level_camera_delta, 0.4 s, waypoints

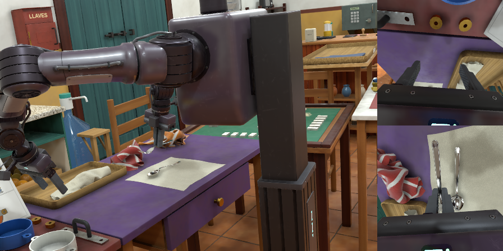R -160 443 1572, -20 97 14, 79 24 -56, 6. L -440 436 1201, 27 88 38, -81 -1 58, 80. Base. Camera 1341, -3 24 97, 99 11 0

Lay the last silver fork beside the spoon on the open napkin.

R522548475500500500494 L500500500
